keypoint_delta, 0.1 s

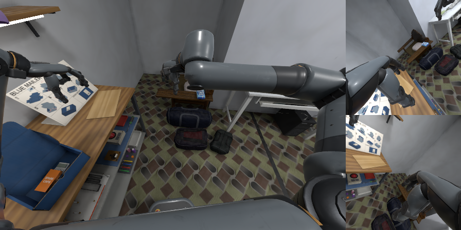R -12 290 425, -7 99 13, -46 -15 87, 75, tips 16 1 124, 28 92 125, 6 92 124, -13 40 66. L -374 272 355, 1 100 8, -28 8 -96, 78, tips 16 0 124, 28 -94 125, 6 -94 125, -13 -40 67. Base. Head -6 49. Camera 1517, 0 76 65, 100 0 0

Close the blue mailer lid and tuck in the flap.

R500502504502500495498499503t500500500i500500500m500500500r500500500 L500502504498499495501499503t500500500i500500500m500500500r500500500 B494500500 E499500
